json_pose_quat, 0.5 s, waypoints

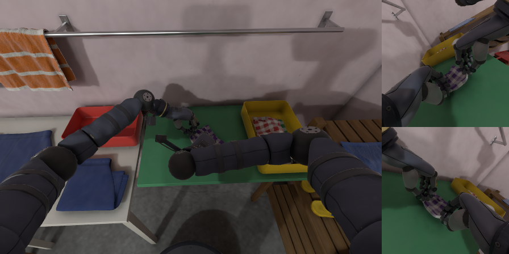R 486 -38 863, 33 -2 -94, 72 -64 27, 0, tips 16 41 123, 21 55 126, 4 55 124, -12 50 122, -27 52 110. L 560 2 863, -15 -30 -94, -17 95 -27, 0, tips 17 -43 121, 22 -57 125, 5 -57 124, -13 -54 122, -27 -55 109. Base. Head 0 50. Camera 127 0 1418, 64 0 -77, 0 -100 0
{"right": {"position": [0.486, -0.038, 0.863], "rotation": [0.081, 0.893, 0.418, 0.147], "gripper": 0.000, "thumb": [0.016, 0.041, 0.123], "index": [0.021, 0.055, 0.126], "middle": [0.004, 0.055, 0.124], "ring": [-0.012, 0.050, 0.122], "little": [-0.027, 0.052, 0.110]}, "left": {"position": [0.560, 0.002, 0.863], "rotation": [0.086, 0.076, -0.983, 0.146], "gripper": 0.000, "thumb": [0.017, -0.043, 0.121], "index": [0.022, -0.057, 0.125], "middle": [0.005, -0.057, 0.124], "ring": [-0.013, -0.054, 0.122], "little": [-0.027, -0.055, 0.109]}, "base": [0.000, 0.000, 0.000], "head": [0.000, 0.874]}

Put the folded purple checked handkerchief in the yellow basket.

{"right": {"position": [0.506, -0.074, 0.965], "rotation": [0.047, 0.861, 0.487, 0.136], "thumb": [0.016, 0.045, 0.122], "index": [0.021, 0.051, 0.124], "middle": [0.004, 0.054, 0.124], "little": [-0.028, 0.053, 0.110]}, "left": {"position": [0.570, -0.024, 0.964], "rotation": [0.079, 0.152, -0.978, 0.118], "thumb": [0.016, -0.050, 0.118], "index": [0.021, -0.049, 0.122], "middle": [0.005, -0.054, 0.123]}, "head": [0.002, 0.874]}
